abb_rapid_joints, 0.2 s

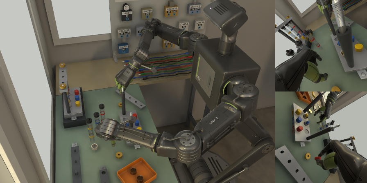R joints 87 64 -91 130 -127 59 -156, 452 -193 98, 27 -21 -94, 70 71 4, 3, tips 17 33 125, 16 57 126, 7 45 64, -10 42 57, -22 41 52. L joints 80 29 -85 67 113 -60 -46, 560 70 43, -8 -6 -100, -23 97 -4, 32, tips 15 -14 125, 15 -80 125, 6 -43 74, -10 -41 66, -21 -39 59. Torso joints 365. Base. Camera 625 874 959, -18 -76 -63, -97 24 0
T_ROB_R: MoveAbsJ [86.7,63.9,-90.6,130.0,-127.4,58.9,-155.6], vmax, fine, tool0;
T_ROB_R: g_MoveTo 2.5;
T_ROB_R: Set_thumb [16.7,33.3,124.8];
T_ROB_R: Set_index [16.2,56.8,126.3];
T_ROB_R: Set_middle [6.5,44.7,64.3];
T_ROB_R: Set_ring [-9.9,42.3,57.4];
T_ROB_R: Set_little [-21.6,41.1,52.1];
T_ROB_L: MoveAbsJ [79.8,28.6,-85.2,67.4,112.6,-60.1,-45.6], vmax, fine, tool0;
T_ROB_L: g_MoveTo 32.4;
T_ROB_L: Set_thumb [15.0,-13.9,124.6];
T_ROB_L: Set_index [14.9,-79.6,125.3];
T_ROB_L: Set_middle [6.2,-43.0,74.0];
T_ROB_L: Set_ring [-9.9,-40.7,65.5];
T_ROB_L: Set_little [-21.5,-39.3,59.4];
Set_torso [365.3];
Set_base [0.0,0.0,0.0];

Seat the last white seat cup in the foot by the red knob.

T_ROB_R: g_MoveTo 0.0;
T_ROB_R: Set_thumb [17.6,43.1,122.0];
T_ROB_R: Set_index [17.8,47.0,123.2];
T_ROB_R: Set_ring [-10.0,42.5,57.3];
T_ROB_R: Set_little [-21.2,41.1,52.0];
T_ROB_L: MoveAbsJ [80.8,30.6,-86.0,68.8,109.7,-56.2,-37.1], vmax, fine, tool0;
T_ROB_L: Set_thumb [15.3,-13.9,124.7];
T_ROB_L: Set_index [15.0,-80.1,125.6];
T_ROB_L: Set_middle [6.2,-43.4,73.5];
T_ROB_L: Set_ring [-9.9,-40.8,65.2];
T_ROB_L: Set_little [-20.9,-39.4,58.6];
